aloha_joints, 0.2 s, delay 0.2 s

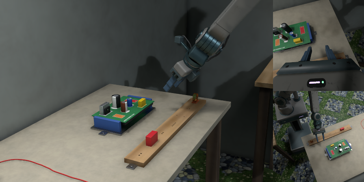R joints -78 48 -52 121 122 6 113, 544 242 97, 64 -7 -77, -11 -99 0, 47. Torso joints 529. Camera -1 1240 490, 54 -77 -34, -83 -56 -4
[-1.359, 0.844, -0.899, 2.105, 2.121, 0.101, 1.967, 0.43, 0.529]

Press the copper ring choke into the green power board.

[-1.498, 1.039, -1.192, 2.378, 2.318, 0.583, 1.730, 0.43, 0.530]
